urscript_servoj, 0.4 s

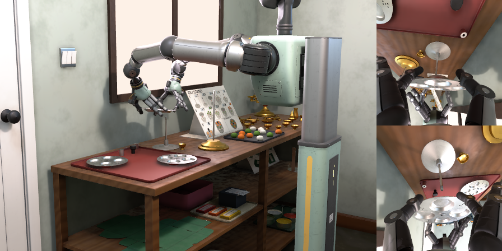R joints 103 14 -129 49 -44 54 -34, 716 -100 197, -3 47 -88, -100 -1 3, 69, tips 0 -43 145, 23 101 131, 0 44 146, -23 101 131. L joints 99 11 -116 43 -58 47 -45, 716 63 199, -2 -48 -88, 100 0 -2, 67, tips 0 44 145, 23 -100 131, 0 -41 147, -23 -96 135. Torso joints 735. Base. Camera -705 1841 532, 55 -82 -17, -83 -56 0
servoj([1.8034, 0.2386, -2.2535, 0.8625, -0.7639, 0.9339, -0.6013]) # right
rq_move(116) # right
set_thumb([0.000, -0.043, 0.145]) # right
set_index([0.023, 0.101, 0.131]) # right
set_middle([0.000, 0.044, 0.146]) # right
set_ring([-0.023, 0.101, 0.131]) # right
servoj([1.7262, 0.1874, -2.0313, 0.7553, -1.0092, 0.8144, -0.7791]) # left
rq_move(119) # left
set_thumb([0.000, 0.044, 0.145]) # left
set_index([0.023, -0.100, 0.131]) # left
set_middle([0.000, -0.041, 0.147]) # left
set_ring([-0.023, -0.096, 0.135]) # left
set_torso([0.735])
set_base([0.000, 0.000, 0.0000])

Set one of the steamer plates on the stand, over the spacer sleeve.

servoj([1.8049, 0.2298, -2.2475, 0.8624, -0.7664, 0.9289, -0.5909]) # right
rq_move(148) # right
set_middle([0.000, 0.040, 0.146]) # right
servoj([1.7269, 0.1914, -2.0315, 0.7608, -1.0085, 0.8185, -0.7853]) # left
rq_move(125) # left
set_thumb([0.000, 0.043, 0.145]) # left
set_middle([0.000, -0.040, 0.147]) # left
set_ring([-0.023, -0.101, 0.131]) # left
set_base([0.000, -0.058, 0.0004])
